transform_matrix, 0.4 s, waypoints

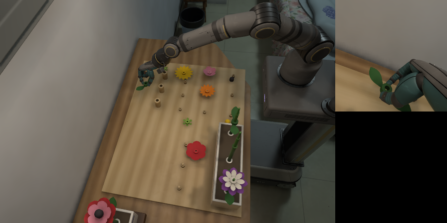R 681 130 93, 9 33 -94, 96 -26 0, 8, tips 13 24 104, 13 52 105, 6 38 54. Base. Camera 415 735 878, 16 -51 -85, -98 -18 -7
matrix: 0.246 0.965 0.094 0.681 0.908 -0.263 0.326 0.130 0.339 0.005 -0.941 0.093; gripper: 0.008; thumb: 0.013 0.024 0.104; index: 0.013 0.052 0.105; middle: 0.006 0.038 0.054
base: 0.000 0.000 0.000

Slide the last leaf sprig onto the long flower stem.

matrix: 0.083 0.996 0.028 0.562 0.937 -0.088 0.337 0.200 0.338 -0.001 -0.941 0.185; gripper: 0.000; thumb: 0.014 0.029 0.103; index: 0.014 0.047 0.104
